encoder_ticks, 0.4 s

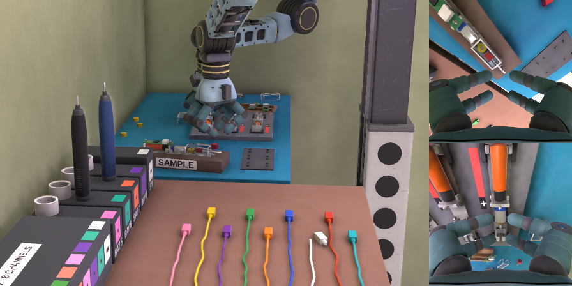R joints 4 2 -42 87 -4 -96 43, 338 -68 23, 0 -19 -98, 100 -2 0, 18, tips 18 -17 108, 19 17 108, -19 15 108, -19 -15 108. L joints 68 70 -119 121 -128 54 -75, 291 279 74, 0 0 -100, -77 -64 0, 22, tips 19 19 109, 19 -19 109, -19 -19 109, -19 19 109. Torso joints 905. Base. Camera 160 1763 526, 9 -95 -30, -100 -9 0
2096,2075,1565,3042,2006,952,2535,18,18,-17,108,19,17,108,-19,15,108,-19,-15,108,2818,2840,695,3420,593,2665,1199,22,19,19,109,19,-19,109,-19,-19,109,-19,19,109,905,0,0,2048

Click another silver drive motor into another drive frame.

2095,2077,1566,3056,2006,941,2534,19,19,-18,109,19,18,109,-19,18,109,-19,-17,108,2818,2840,695,3420,593,2665,1199,22,19,20,109,19,-19,109,-19,-19,109,-19,18,109,905,0,0,2048
